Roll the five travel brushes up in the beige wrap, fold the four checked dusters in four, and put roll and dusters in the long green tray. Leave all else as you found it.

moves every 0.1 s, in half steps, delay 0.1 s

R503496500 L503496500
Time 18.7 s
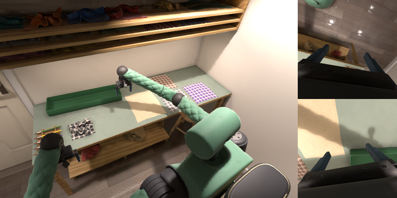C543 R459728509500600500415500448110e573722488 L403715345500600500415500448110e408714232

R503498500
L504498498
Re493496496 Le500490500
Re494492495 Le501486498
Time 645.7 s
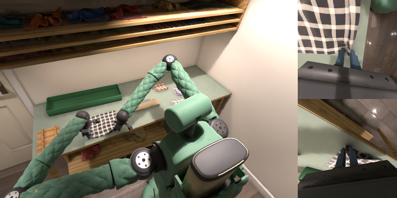C543 R453760442476594526464516408012e547647503 L403760420500600500519500402017e375699298

R507494498500500500510 L504488495500500500505
R512490495498498499500 L505484494500504500500
R515486492500496497504 L507482492500508500505
R518480492498494496500e507494501 L506478490500510500500
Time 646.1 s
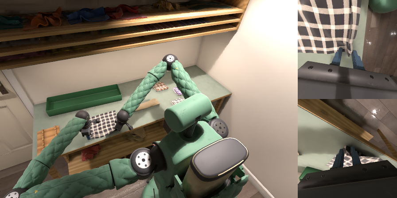C543 R455759441476594525464516408022e548646503 L403759420501600500518500402031e375699297

R518476492497492495500e511492502 L505474488500514500500
R511474496497488495500e512496505 L502474494499520502500
R504476501497484492503 L500474500499528502500
R498478506497484492500 L499476504500532500500
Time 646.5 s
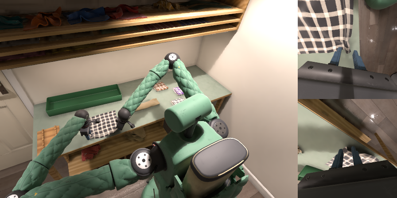C543 R458754440478595522471516405026e552643503 L404754418500600500506500400036e376699296

R493476508497482492500 L498476506500532500500
R494476510498482490500 L496474507500532500500
R493474515496484489503 L495474509500532500500
R491474516496484489500 L495474512500532500500
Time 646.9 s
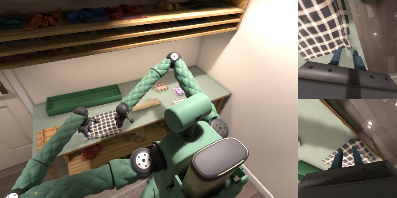C543 R456750442483597517485515402029e555643505 L403749419500600500482500402036e375698297

R489474519497482492500 L495474512500534500500
R490478518497482492500 L497476510500532500500
R490478518498482490500 L495476512500532500500e497488516
R493480515498482490500 L494478510500532500500
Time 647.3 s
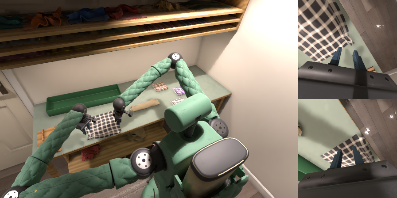C543 R454745446488599512500512401032e557645507 L401745422500600500458500409036e375697300

R491480513498482490504 L495480509500532500500
R494482513496482489500e490514502 L499484507500532500500
R497484510497484492500 L498484506502530501500
R499490504498490496500 L500490503502518501500
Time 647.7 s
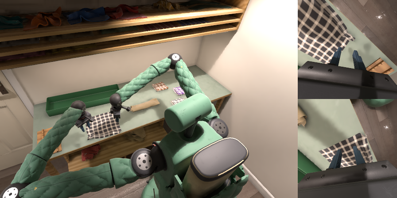C543 R451741449495599509515509401036e557647508 L400741424500600500437500423036e374695302

L503494500500506500500
hold
hold
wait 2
R502498501500498500500 L504500498500514500500
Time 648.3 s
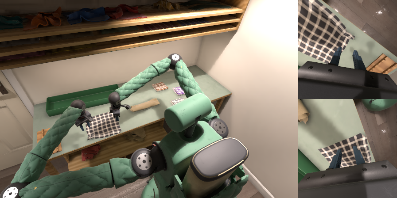C543 R451740450496600508519508402036e557647508 L399740425500600500431500428036e374695302

R500500503498496499500 L506502500500530500500
R500502503498496499500 L508502499500534500500
R499502502498496499500 L508502499499532502500
R497500503498496499500 L508504499500534500500
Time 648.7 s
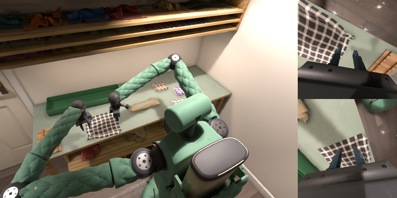C543 R451741451497600507521507403036e556648509 L400741425500600500419500441036e374695302

R499500504497496500500 L508504499500534500500
R499502504499494502500 L510504498500534500500
R499502504500494500500 L511504499500534500500
R499502504498496499500 L511504499502534501500
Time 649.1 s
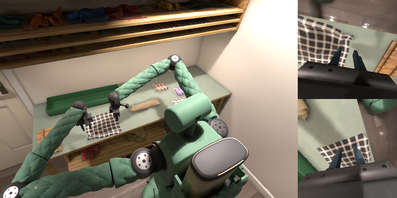C543 R450742452497600505525506403036e557650509 L401742425500600500407500464036e374696303

R499502504498496499500 L510504501502532501497
R498502506498494499500 L510504501500532500500
R496502505 L508504499500532500500
R496502505498496499500 L510506498500534500500
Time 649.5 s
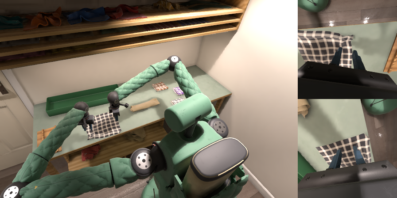C543 R449743453498600504529504404036e556652510 L403744425500600500401500488033e373696303

R498502506498494499500 L511506499500534500500e499496504
R498502506 L511506499500532500500e498496509
R499502504500496500500 L511506499500534500500e499496510
R497504503498494499500 L513508498500534500500
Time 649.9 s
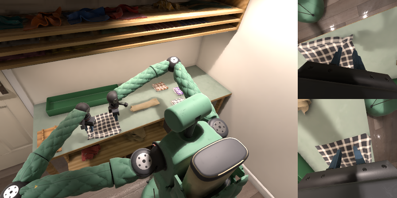C543 R448744454499600503532503405036e556654511 L405746425500600500401500514033e373696303

R496504505497494500500 L511506499500534500500
R496502505499496502500 L511508499500532500500
R498504506498496499500 L513508500500532500497
R499506504498494499500 L511508499500532500497
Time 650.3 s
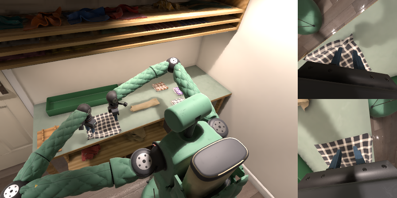C543 R446745455499600502535502407036e555656511 L407749425500600500408500539033e373696304

R497506503 L511508499502534501500
R497504503498496499500 L511508499502534501500
R497504503498494499500 L513508498500532500500
R496506505e487510497 L513510498500532500500
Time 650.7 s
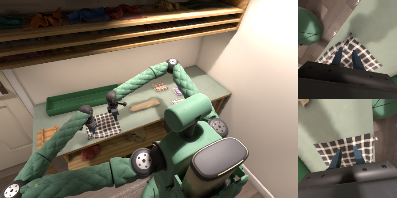C543 R445747456500600500539500408036e554659512 L409751425500600500421500561030e373696304

R496508505500498500500 L514512499500532500500
R495510503500496500500 L514512499500532500500
R495512503500496500500 L513514498500534500500
R496510502500496500500 L511516496500532500500
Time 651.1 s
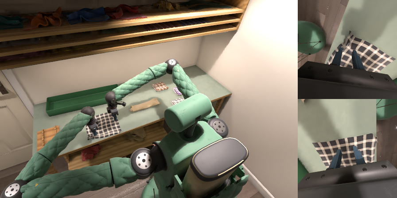C543 R444749458501600500542500409036e553660512 L412755424500600500439500579030e373697305

R498506499 L510516498500528500500
L506518500500518500500
L503518500
L503516500
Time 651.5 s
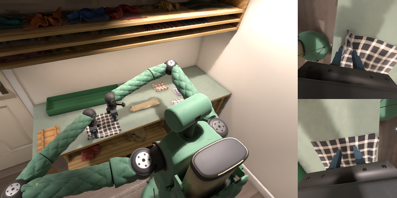C543 R443751458501600500543499410036e552662512 L413758424500600500455500589030e373698305

L503514500
hold
hold
L501500498502500501505
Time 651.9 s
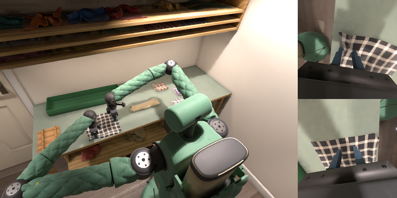C543 R443751458501600500543500410036e552662512 L413762424500600500456500590030e373698305

hold
hold
hold
L503500500500500500505
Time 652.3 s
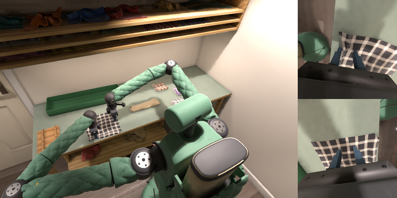C543 R443751458501600500543500410036e552662512 L413762424500600500456500590035e373698305

hold
L503498500500500500505
L502498501
hold
